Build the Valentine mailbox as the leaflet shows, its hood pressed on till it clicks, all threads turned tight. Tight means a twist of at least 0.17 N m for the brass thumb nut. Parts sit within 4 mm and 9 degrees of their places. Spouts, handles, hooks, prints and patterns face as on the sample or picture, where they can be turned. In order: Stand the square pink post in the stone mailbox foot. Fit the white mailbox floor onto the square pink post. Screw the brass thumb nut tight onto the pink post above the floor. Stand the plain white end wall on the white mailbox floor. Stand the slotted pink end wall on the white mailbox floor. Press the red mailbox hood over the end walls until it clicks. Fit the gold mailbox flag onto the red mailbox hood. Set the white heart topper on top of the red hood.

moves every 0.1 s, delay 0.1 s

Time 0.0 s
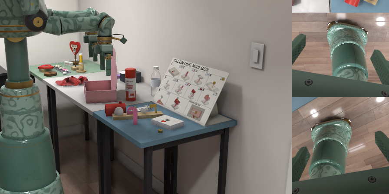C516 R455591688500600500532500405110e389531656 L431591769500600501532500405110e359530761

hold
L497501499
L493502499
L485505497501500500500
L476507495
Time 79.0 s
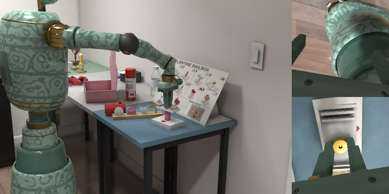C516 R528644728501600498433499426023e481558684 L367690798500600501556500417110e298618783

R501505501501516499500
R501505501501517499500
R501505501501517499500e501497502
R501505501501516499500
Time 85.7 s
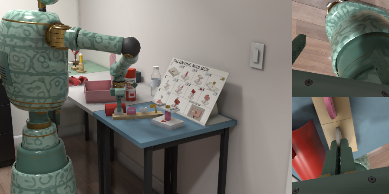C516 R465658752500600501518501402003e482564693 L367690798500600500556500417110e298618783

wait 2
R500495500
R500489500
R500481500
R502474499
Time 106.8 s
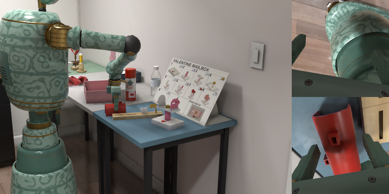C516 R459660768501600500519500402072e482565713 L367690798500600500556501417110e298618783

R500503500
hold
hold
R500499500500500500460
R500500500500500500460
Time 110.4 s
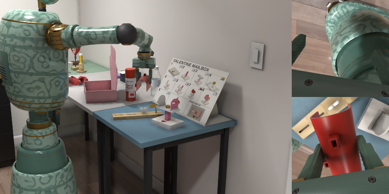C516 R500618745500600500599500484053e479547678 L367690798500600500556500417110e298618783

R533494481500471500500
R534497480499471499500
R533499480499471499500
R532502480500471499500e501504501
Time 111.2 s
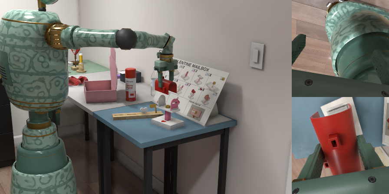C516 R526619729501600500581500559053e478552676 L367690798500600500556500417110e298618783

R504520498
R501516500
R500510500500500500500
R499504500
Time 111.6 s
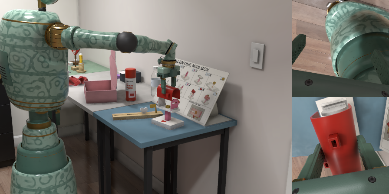C516 R528626728501600499577499564053e479556677 L367690798500600500556500417110e298618783

hold
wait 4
R500500500
R500501500
R500502500
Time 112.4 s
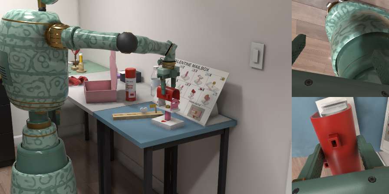C516 R528627728501600499577499564053e479556677 L367690798500600500556500417110e298618783

R500503500
R499504500
R499505500
R500505500
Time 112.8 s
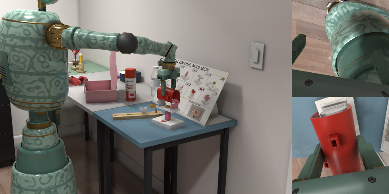C516 R528628728501600499577499564053e479557677 L367690798500600500556500417110e298618783

R500505500
R500505500
R500505500
R500504500
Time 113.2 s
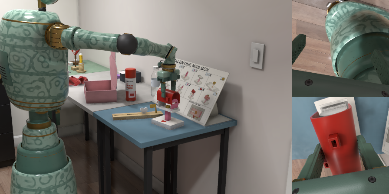C516 R528630728501600499577500564053e479558678 L367690798500600500556500417110e298618783

R499504500
R499505500
R499505500
R500505500
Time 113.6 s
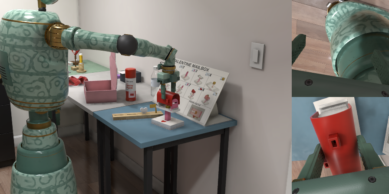C516 R528633728501600499577500564053e479559678 L367690798500600500556500417110e298618783

R500505500
R500505500
R499505499
R499505499
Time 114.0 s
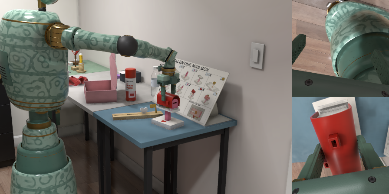C516 R528635728501600499577500564053e479560679 L367690798500600500556500417110e298618783

R500505500
R500505500
R500504500
R500504500
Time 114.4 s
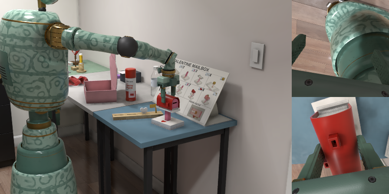C516 R528638728501600499577500564053e479561679 L367690798500600500556500417110e298618783

R500505500
R499506500
R499508500
R500509500
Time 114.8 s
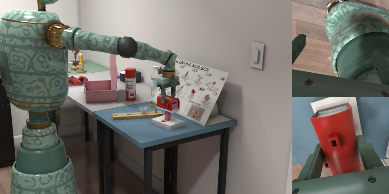C516 R528638728501600499577500564053e479561680 L367690798500600500556500417110e298618783

R500511500
hold
hold
hold
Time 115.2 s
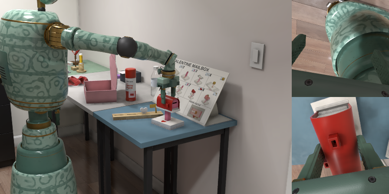C516 R528638728501600499577500564053e479562680 L367690798500600500556500417110e298618783

R500512499
R500514499
R500517499
R500519499
R499521499
R500523500
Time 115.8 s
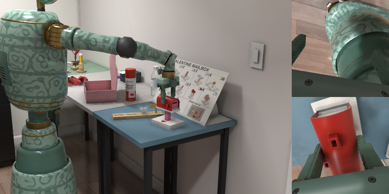C516 R528639728501600499577500564053e479562680 L366690798500600500556500417110e298618783

R500525500
R500527499
R500528499
hold
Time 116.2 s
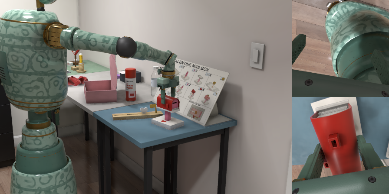C516 R528639728501600499577500564053e480562681 L366690798500600500556500417110e298618783

R504503500500500501500 L503500500
hold
hold
hold
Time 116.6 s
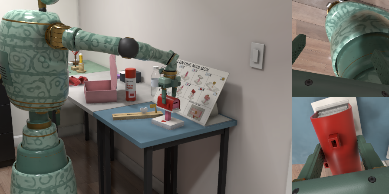C516 R529638728499600498576502564053e480562681 L367690798500600501556501417110e298618783

hold
hold
hold
hold
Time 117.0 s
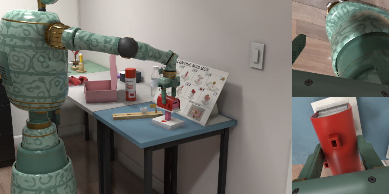C516 R529638728499600498577502564053e480562681 L367690798500600500556500417110e298618783

hold
hold
hold
R501503499501500498500
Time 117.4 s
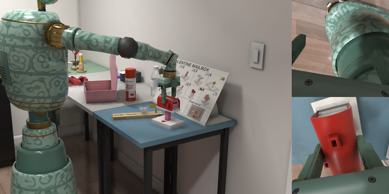C516 R529638728499600498577502564053e480562681 L367690798500600500556500417110e298618783

R500503499502500497500
R500503499
hold
hold
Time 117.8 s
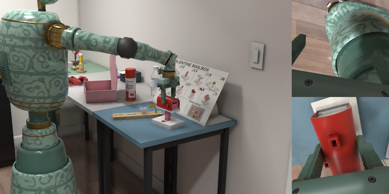C516 R528639728501600500577500564053e479562679 L367690798500600501556500417110e298618783

hold
hold
hold
hold
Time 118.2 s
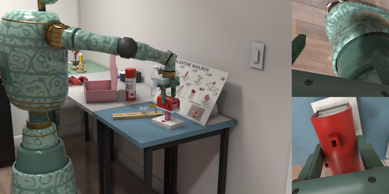C516 R528639728501600500577500564053e479562679 L367690798500600500556500417110e298618783

hold
R500500500500500500500
hold
hold
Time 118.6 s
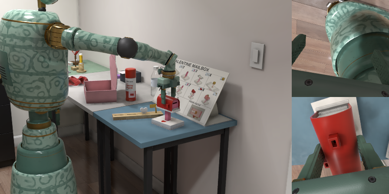C516 R528639728501600499577500564053e479562679 L367690798500600500556501417110e298618783

hold
R500500500500500500514
hold
hold
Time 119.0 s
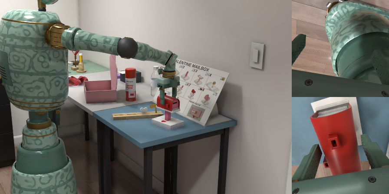C516 R528639728500600499577500564067e479562679 L367690798500600500556500417110e298618783

R500500500
hold
hold
hold
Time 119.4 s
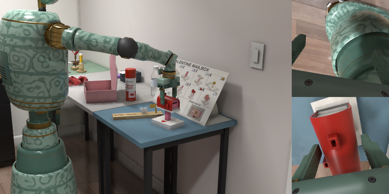C516 R529639728501600499577500564067e479562679 L367690798500600500556500417110e298618783

hold
hold
hold
R500496500500500499500
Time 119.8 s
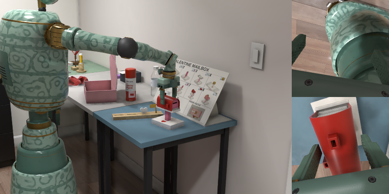C516 R529639728501600499577500564067e479562680 L367690798500600500556500417110e298618783

R500491500
R500484499500500499500
R500479500
R500475500
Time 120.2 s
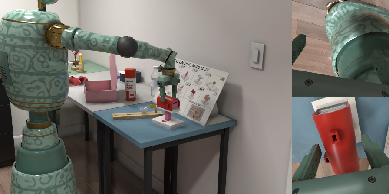C516 R529634728502600500577499564067e479561678 L367690798500600500556500417110e298618783

R499474502500498500500
R496478508500493500500
R492483516500485500500
R489490525500477500500
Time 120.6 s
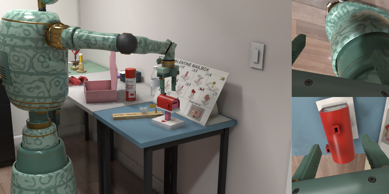C516 R527624731502600500570498572067e479556677 L367690798500600501556501417110e298618783

R486496531500472500460
R484502533500470500460
R484506533500469500469
R485512533500469500500e505506521
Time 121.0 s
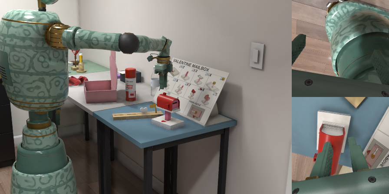C516 R522623743502600500539499592027e480557682 L367690798500600500556501417110e298618783

R485517532501470500500e504508520
R486524530501472500500
R487530526500475500500
R490533520500482500500
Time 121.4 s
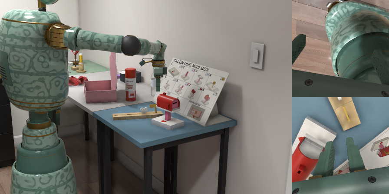C516 R516632756502600501497499600021e482561691 L367690798500600501556501417110e298618783

R494532513501488500500
R497525506
R499517501500498500500
R500508500
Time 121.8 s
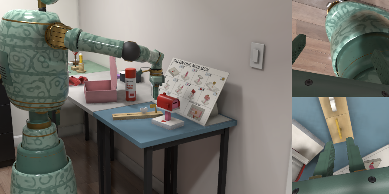C516 R513644760501600501482499598021e482569698 L367690798500600500556501417110e298618783

hold
hold
hold
R499502500
R499507500
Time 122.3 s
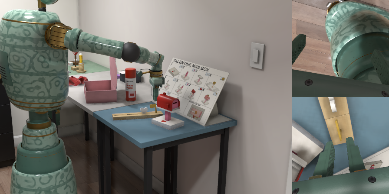C516 R514645760501600501482499598021e481570698 L367690798500600500556500417110e298618783

R499513500
R499518500
R499518500
R499515500
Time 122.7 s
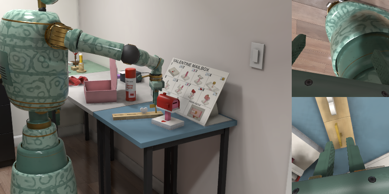C516 R513651760501600501482499598021e481572699 L367690798500600500556500417110e298618783

R500509499
R500505499
R500502500
hold
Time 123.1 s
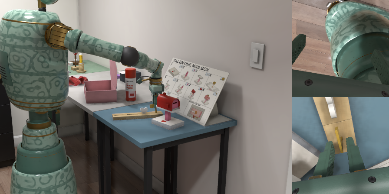C516 R513655760501600501482499598021e480575700 L367690798500600500556500417110e298618783

hold
R499499500500500500479
hold
R500500500
hold
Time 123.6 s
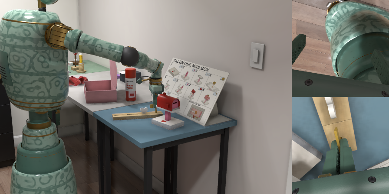C516 R513655760501600501482499598003e480575700 L367690798500600500556500417110e298618783

hold
hold
R500495500
R500489500
R500481500
